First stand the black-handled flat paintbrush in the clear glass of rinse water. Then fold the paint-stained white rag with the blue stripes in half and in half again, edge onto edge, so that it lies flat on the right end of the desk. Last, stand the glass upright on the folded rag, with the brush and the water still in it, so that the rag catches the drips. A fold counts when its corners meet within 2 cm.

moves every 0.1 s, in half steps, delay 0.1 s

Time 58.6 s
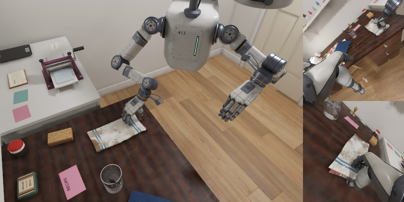C544 R479699418499600499415499448045t515516624i521575625m504576624r487577621l473579610e457656485 L583644388500600500587500549096t515512623i521394624m504394625r487393622l472396602e641635437

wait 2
Rt500505500i500496500m500496501r500495500l500497500
hold
Rt500505500i500496500l500497500
Rt500504500i500495500m500495500r500496500l500497500
Rt500504500r500496500l500496500
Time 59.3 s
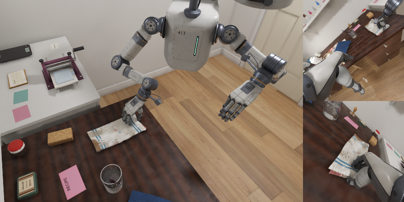C544 R478699417499600499415498448038t515521624i521573625m504574625r487572621l472576610e457656485 L582644388500600500587500549096t515512623i521394624m504394625r487393622l472396602e641635437

Rt500504500i500495500m500496500r500496500
Rt500504500i500495500m500496500r500496500l500496500
Rt500504500i500495500m500496501r500496500l500496500
Rt500504500i500495500m500496501r500496500l500496500
Rt500504500i500495500m500496501r500496500l500495500
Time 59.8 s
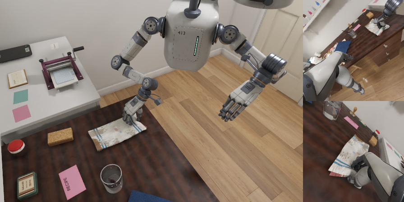C544 R478699417499600499415498448026t515527624i521568626m504568625r487566621l472570610e457656485 L582644388500600500587500549096t515512623i521394624m504394625r487393622l472396602e641635437

Rt500504500i500495500m500495500r500496500l500495500
Rt500504500i500494500m500495500r500496500l500494500
Rt500504500i500494500m500495500r500495500l500494500
Rt500505500i500494500m500495500r500495500l500494500
Rt500505500i500493500r500495500l500494500
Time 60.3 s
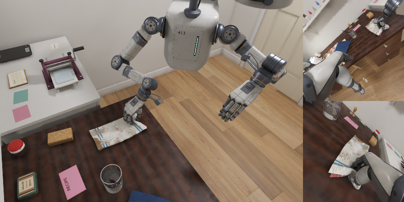C544 R478699417499600499415499448015t515532625i521562626m504562625r487560621l472561610e457656485 L582644388500600500587500549096t515512623i521394624m504394625r487393622l472396602e641635437

Rt500505500i500493500m500496501r500495500l500494500
Rt500506499i500498499m500496500r500495500l500494500
Rt500506499m500495500r500495500l501494500
Rt500507499m500494500r500495500l501494499
Rm500499500r500495500l501495499
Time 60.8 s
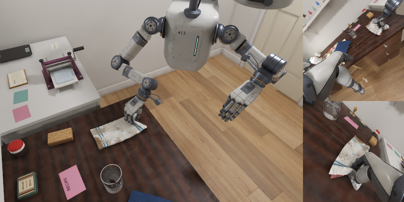C544 R478699417499600499415499448008t515536625i521560625m504557626r487553622l472552610e457656485 L582644388500600500587500549096t515512623i521394624m504394625r487393622l472396602e641635437

Rt500506498i500497499m500499499r501500500l500501500
Rt502517494i500491498m500495498r500501500l500503500
Rt503527488i499485495m501492497
Rt503529487i499484494m501491497
R501500502
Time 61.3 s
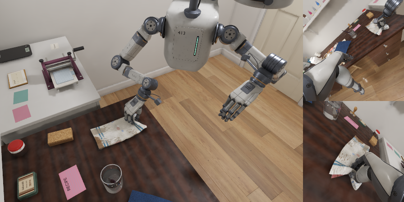C544 R478699417499600499415499448004t515539624i521558625m504557625r487552622l473553609e457656485 L582644388500600500587500549096t515512623i521394624m504394625r487393622l472396602e641635437

R492478497
R485460491
R483452490e483480486
R488462492m500491496
R495482498
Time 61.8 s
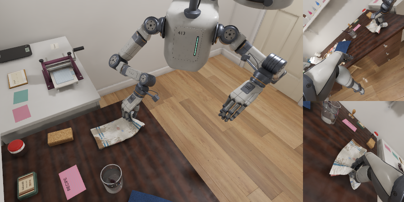C544 R475691416500600500415500448004t515539624i521558625m505557625r487552622l473553609e455654483 L582644387500600500587500549096t515512623i521394624m504394625r487393622l472396602e641635436

hold
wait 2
R499498498
R488482492
R475466487500502500500
R466454482
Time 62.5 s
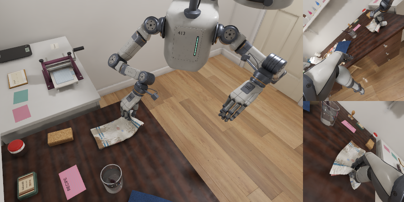C544 R473687415500600500415500448004t515539624i521558625m504557625r487552622l473553609e453651481 L582644387500600500587500549096t515512623i521394624m504394625r487393622l472396602e641635436

R459450476500502500500
R451462473
R445480469500502500500
R443504470498504501500
R446524471
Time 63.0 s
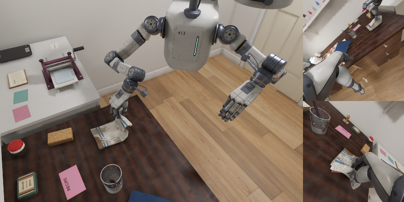C544 R462678408501600501414501450004t515539624i521558625m504557625r487552622l473553609e450647479 L582644387500600500587500549096t515512623i521394624m504394625r487393622l472396602e641635436

R451536473
R456540475500502500500
R465538480
R477532486
R483530490
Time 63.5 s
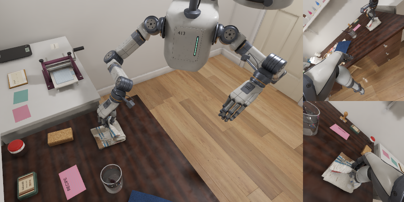C544 R449688401501600500413501451004t515539624i521558625m504557625r487552622l473553609e450647479 L582644387500600500587500549096t515512623i521394624m504394625r487393622l472396602e641635436

R486528493e500500500
R491518495
hold
hold
hold
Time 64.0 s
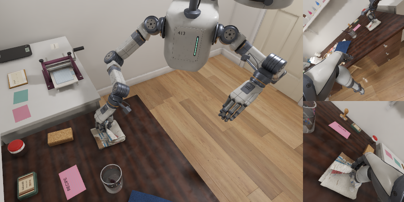C544 R446692400500600500413500451004t515539624i521558625m504557625r487552622l473553609e450647479 L582644387500600500587500549096t515512623i521394624m504394625r487393622l472396602e641635436

R495506498
R491510495m500492496
R494508496t502517492i500492497m500497498r500505500l499505501
Rt501498498i500504499m500507499r500512500l499513501
Rt500484500i500512500m500514500r500516500l499516500
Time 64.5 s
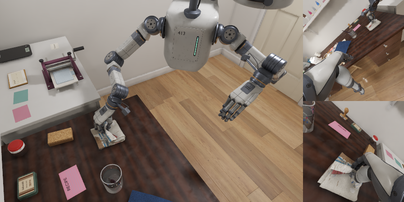C544 R445694399500600500413500451006t515539624i521560625m504559625r487556622l472558610e451647478 L582644387500600500587500549096t515512623i521394624m504394625r487393622l472396602e641635436

Rt500482500i500513500m500514500r501511500l500512500
Rt500481501i500512501m500510501r500510500l501508499
Rt500492500i500504500m500503500l501506500
Rt500499500
R497500499
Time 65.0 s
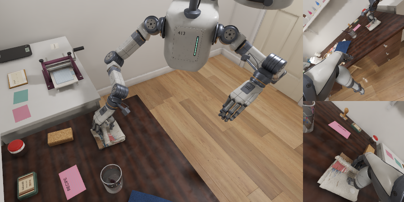C544 R445694399500600500413500451038t515520624i521573625m504572625r487571622l472573609e451647478 L582644387500600500587500549096t515512623i521394624m504394625r487393622l472396602e641635436

R483500490i500499500
R468500481
R460502478
R457500477
R456500475
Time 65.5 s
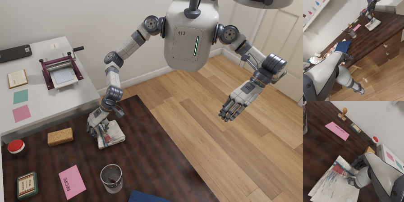C544 R437694394501600500413501451036t515522624i521572625m504572625r487572622l472574610e451646475 L582644387500600500587500549096t515512623i521394624m504394625r487393622l472396602e641635436

R459500476t500505500i500494500m500494500r500494500l500495500
R462494477t500511500i500488500m500488500r500489500l500489500
R467482484r500492500
R483466505t500506499i500497499m500499499r500495500l500495499
R500458530t500501500i500498500m500498500r500497500l500498499
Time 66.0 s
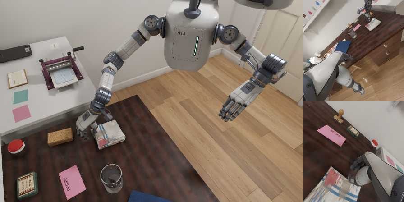C544 R428690390501600500413501451015t515532624i521561625m504562625r487563622l472564609e450643472 L582644387500600500587500549096t515512623i521394624m504394625r487393622l472396602e641635436

R514472557m501500500l500499500
R522498569t501508498i500494499m500496500
R514526553t500502501i500499500m500498500e486498552
R504546524t500507498i500496498m500498499e498504525
R499548507t499498502i500502501m500500501
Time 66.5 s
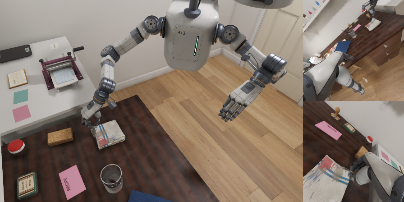C544 R431691403500600500413500451009t515535624i521559625m504560625r487561622l472563609e446642484 L582644387500600500587500549096t515512623i521394624m504394625r487393622l472396602e641634437

R499540503
R498526501t500497501m500501501r500497500l500496500
R500520500t501505498i500497499m500497499r500493500l500493500
R502510499t501507498i500495499l500493500
R500498500t500505499i500497499
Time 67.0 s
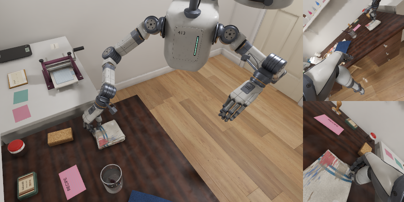C544 R430698404500600500413500451008t515536624i521559625m504559625r487556622l472558610e447644484 L582644387500600500587500549096t515512623i521394624m504394625r487393622l472396602e641635437

R500476500t500502500
R500458500t500500501
R500448500t500499500i500501500
R500450500r500499500
R500468500t500499500i500500501l500499500
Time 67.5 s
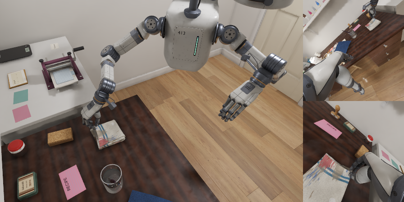C544 R430689404500600500413500451004t515538624i521557625m504557625r487554622l472555609e446642485 L582644387500600500587500549096t515512623i521394624m504394625r487393622l472396602e641635437

Rt500495501i500503501m500503501r500507500l500505500
Rl501506500
hold
R501498497498500501500t500494500i500505500m500505500r500507500l500507500
R507486482492502497500t500483500i500516500m500515500r500515500l499515500
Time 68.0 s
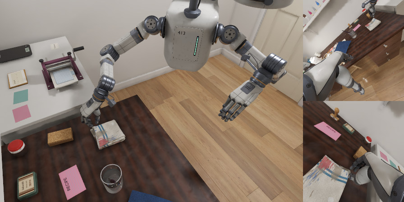C544 R430686403500600500413500451013t515533624i521561626m504561626r487561622l473562609e445641484 L582644387500600500587500549096t515512623i521394624m504394625r487393622l472396602e641635437

R516472462485504491500t500473500i500528500m500528500r500528500l499527500
R525458443478504490500t500465500i500535500m500534500r501529501l500529497
R531450432473506488500t500469498i500531498m500528501r501532500l498528493
R535450426470506487500t500479498i500519498m500521499r500521499l501517492
R534456424470506487500e518502457
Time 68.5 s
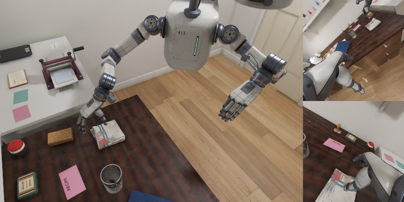C544 R438675387510597479410499455096t515491624i521604625m504601626r488603623l471599605e449642476 L582644387500600500587500549096t515512623i521394624m504394625r487393622l472396602e641635437

R536464423473506488500r500504499l501506497
R535476426478506490500
R534484428479504492500
R534490428479504492500
R534494428481504491500
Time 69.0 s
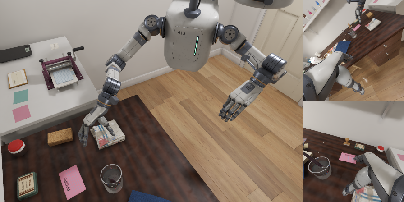C544 R448668366518589457408499460096t515488623i521606624m504606625r488607622l472604602e457644463 L582644387500600500587500549096t515512623i521394624m504394625r487393622l472396602e641635437

R533494426481504491500
R534494428481506491500
R534496428482506493500
R531500432484504494500
R528506435487502495500
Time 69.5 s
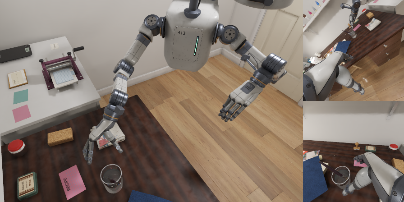C544 R458667345523579443407500464096t515488623i521606624m504606625r488607622l472604602e469642449 L582644387500600500587500549096t515512623i521394624m504394625r487393622l472396602e641635437

R524512444
R517514458
R507508477
hold
hold
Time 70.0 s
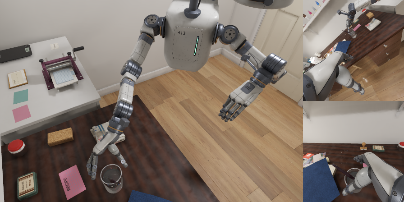C544 R462669335523577440407500464096t515488623i521606624m504606625r488607622l472604602e477636442 L582644387500600500587500549096t515512623i521394624m504394625r487393622l472396602e641635437

hold
R500522500
R500544500
R500554500
R500554500
R501552502
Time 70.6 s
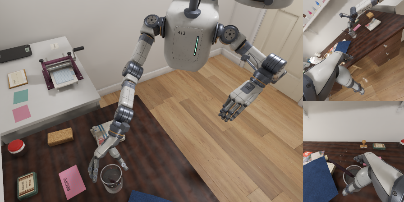C544 R462678335523577440407500464096t515488623i521606624m504606625r488607622l472604602e480638441 L582644387500600500587500549096t515512623i521394624m504394625r487393622l472396602e641635437

R500544500
R500526500
hold
hold
Rt500505501i500495501m500494500r500494500l500496502
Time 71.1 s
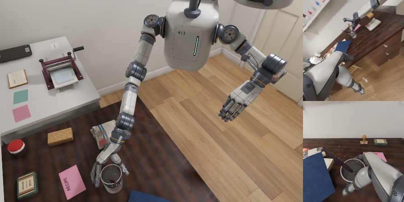C544 R462686336523577440407500464096t515488623i521606624m504606625r488607622l472604602e482637440 L582644387500600500587500549096t515512623i521394624m504394625r487393622l472396602e641635437

Rt500512501i500488501m500488500r500488500l500491505
Rt500516501i500486501m500487500l500492504
Rt500513500i500489500m500488500r500489500
Rt500504500i500499500m500498500l500494502
Rt500513501i500496501m500498500r500495500l500495502
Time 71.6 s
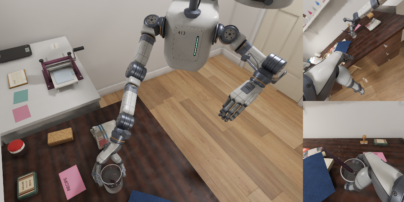C544 R462686336523577440407500464074t515502624i521590626m504591625r488591622l472595607e482638440 L582644387500600500587500549096t515512623i521394624m504394625r487393622l472396602e641635437

Rt501524500i500490501m500496500
Rt501531498i500486500m500493500
R498496501i500485500m500492500
R500480500t501530496i500482499m500489499r500496500l500497501
R500460500
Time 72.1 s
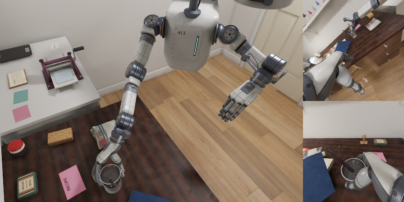C544 R462686336523577441407500464069t514507625i521590626m504592625r488590622l472591609e482638440 L582644387500600500587500549096t515512623i521394624m504394625r487393622l472396602e641635437

R501446497t503529496
R500450500i500485499l500498500e480494504
R500468500t502526497i500486500m500490500l500498500
Rt502523498i500488500m500491500l500498500
Rt502518499i500490500m500492500r500498500l500498500
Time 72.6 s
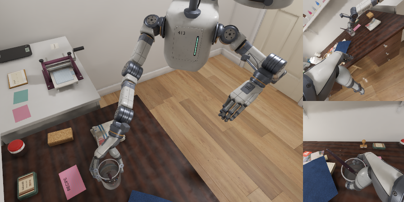C544 R462676336523577440407500464069t514506624i521589625m504591625r488588622l472586609e478638442 L582644387500600500587500549096t515512623i521394624m504394625r487393622l472396602e641635437

Rt502515499i500492500
R500494504t501512500i500493501m500494500r500499500
R494488522t501511500i500494501
R487480545t501510500i500495500m500495500
R483478562t502512500i500494500
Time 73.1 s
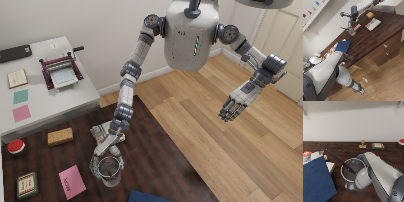C544 R460674340523577440407500464070t514505624i521589626m504591625r488588622l472585609e473642447 L582644387500600500587500549096t515512623i521394624m504394625r487393622l472396602e641635437

R485480570t502516500i500492500m500493500r500498500
R483486577
R481492580t502515500m500494500e449524573
R479496586i500493500e449516577
R479498588t502514500e456512580
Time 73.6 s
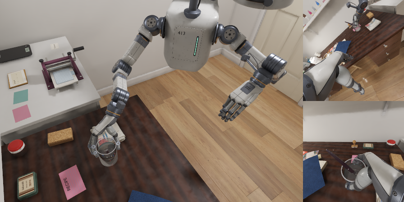C544 R455671362523577440407500465070t514505624i521588625m504591626r487588622l472585609e460650466 L582644387500600500587500549096t515512623i521394624m504394625r487393622l472396602e641635436

R480500585i500494500e460506583
R480500585t501513500e462498582
R479500586e463490586
R477500587e464482588
R478502584r500499500e468474586
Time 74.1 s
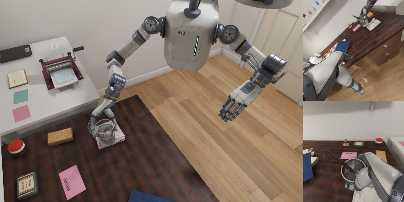C544 R449672385523577440407500464070t514505624i521588625m504591626r487588622l472585609e450649489 L582644387500600500587500549096t515512623i521394624m504394625r487393622l472396602e641635437

R482506578t501512500m500495499e472468582
R488518553e485478557
R492530527e498494531
R496532511i500495500e506506513
R497528503e507510506
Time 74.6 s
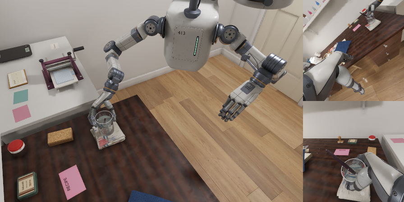C544 R446678397523577440407500464070t514505624i521588625m504591625r487588622l472585609e447645503 L582644387500600500587500549096t515512623i521394624m504394625r487393622l472396602e641635437

R501524502t502511500e507510501
R500520500e506508499
R500510500e503504501
Rt501511500
Rt500510500
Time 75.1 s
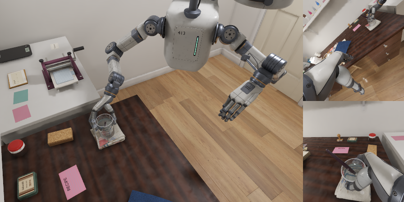C544 R446682397523576440407500464070t515504624i521588625m504591625r487588622l472585609e448647503 L582644387500600500587500549096t515512623i521394624m504394625r487393622l472396602e641635437

Ri500496500
R501504502t500507500i500497500m500497500
Rt500502500i500499500m500499500r500499500
R500502500t500499500i500501500m500501500r500501500l500501500
Rt500497500i500503500m500503500r500504500l501500501
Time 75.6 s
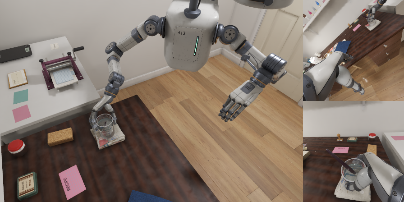C544 R446682398523577440407500464072t515504624i521589625m504591625r487588622l472585609e448647503 L582644387500600500587500549096t515512623i521394624m504394625r487393622l472396602e641635437

Rt500495500i500505500m500505500r500506500l500506499
Rt500486499i500512500m500514500r500512500l500516494
Rt500489500i500509501m500510500r500511500
Rm500506500r500509500
Ri500502500
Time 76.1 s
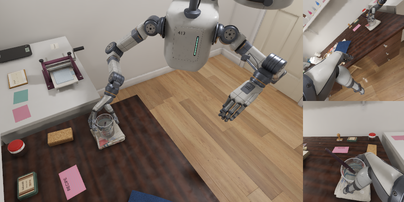C544 R446682398523577440407500464096t514490624i521602625m504604625r487601622l472600605e448647503 L582644387500600500587500549096t515512623i521394624m504394625r487393622l472396602e641635437

Rt501501500
R500496500t501498499i500504498m500503500r500504500l500503498
R500478500i500504498
R500458500l500502499
R501444502t500499500i500503499l500500501
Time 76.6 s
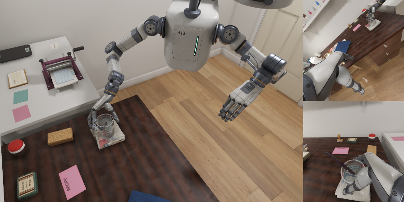C544 R446679397523577440407500464096t515488623i521603625m504606625r487607622l472604602e447647503 L582644387500600500587500549096t515512623i521394624m504394625r487393622l472396602e641635437

R498438505
R491436519l500501500e473452514
R487432534
R485438541
R485444541
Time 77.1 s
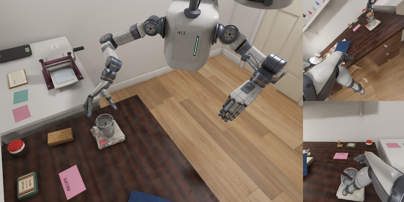C544 R444661403523577440406500465096t515488623i521604625m504606625r487607622l472604602e441636506 L582644387500600500587500549096t515512623i521394624m504394625r487393622l472396602e641635437

R487450536
R489456531
R493466523
R495482513
hold
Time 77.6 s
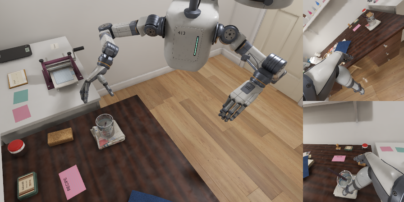C544 R441650411523577440407500464096t515488623i521605625m504606625r487607622l472605602e439625515 L582644387500600500587500549096t515512623i521394624m504394625r487393622l472396602e641635437

hold
hold
hold
hold
hold
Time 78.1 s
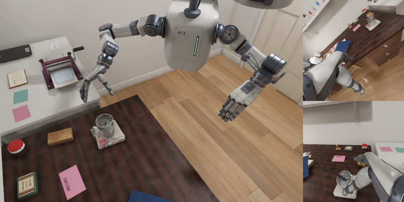C544 R441650411523577440407500464096t515488623i521605625m504606625r487607622l472605602e440626515 L582644387500600500587500549096t515512623i521394624m504394625r487393622l472396602e641635437

hold
hold
hold
hold
hold
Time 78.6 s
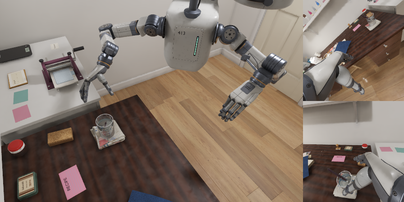C544 R441650411523577440407500464096t515488623i521605625m504606625r487607622l472605602e440626515 L582644387500600500587500549096t515512623i521394624m504394625r487393622l472396602e641635437

hold
hold
hold
hold
hold
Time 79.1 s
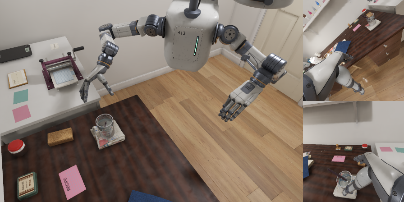C544 R441650411523577440407500464096t515488623i521605625m504606625r487607622l472605602e440626515 L582644387500600500587500549096t515512623i521394624m504394625r487393622l472396602e641635437

hold
hold
hold
hold
hold
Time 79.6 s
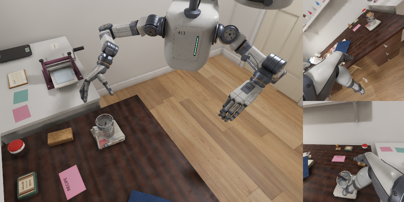C544 R441650411523577440407500464096t515488623i521605625m504606625r487607622l472605602e440626515 L582644387500600500587500549096t515512623i521394624m504394625r487393622l472396602e641635437

hold
hold
hold
hold
hold
